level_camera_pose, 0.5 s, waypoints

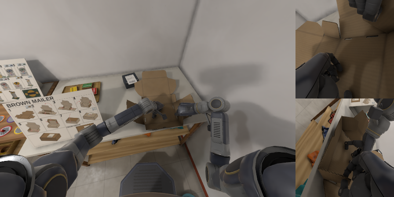R 211 557 326, 2 94 35, -100 0 7, 0, tips 18 37 106, 19 51 107, 7 45 63, -10 41 57, -22 40 52. L 73 623 375, 0 100 0, -62 0 -78, 30, tips 16 -16 107, 16 -79 107, 6 -44 74, -10 -40 66, -21 -39 59. Base. Camera 622, 0 77 64, 100 0 0
R553639331502594535400500507000t500500500i500500500m500500500r500500500l500500500 L518656344500600500438500422030t500500500i500500500m500500500r500500500l500500500 B500500500

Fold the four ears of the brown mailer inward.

R550645341510598515401509508000t503521485i505480484r500501500 L518658343500600500438500422032t501501500i499501500l500500501
